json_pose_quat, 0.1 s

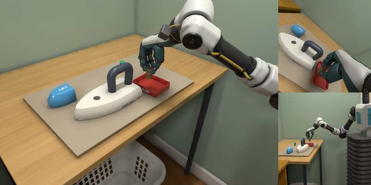R 485 -401 117, 8 -3 -100, 94 -34 8, 11, tips 15 33 124, 21 60 125, 3 58 125, -12 53 122, -28 55 109. Base. Camera 313 171 431, 28 -78 -56, -93 -36 4
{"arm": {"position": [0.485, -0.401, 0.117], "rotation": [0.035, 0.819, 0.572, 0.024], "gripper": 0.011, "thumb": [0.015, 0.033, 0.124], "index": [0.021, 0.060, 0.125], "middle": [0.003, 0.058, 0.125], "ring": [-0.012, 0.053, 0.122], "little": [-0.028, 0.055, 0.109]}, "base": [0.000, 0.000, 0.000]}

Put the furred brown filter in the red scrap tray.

{"arm": {"position": [0.475, -0.438, 0.097], "rotation": [0.034, 0.832, 0.554, 0.023], "gripper": 0.000, "thumb": [0.016, 0.051, 0.117], "index": [0.021, 0.048, 0.121], "middle": [0.004, 0.051, 0.122], "little": [-0.028, 0.056, 0.109]}}
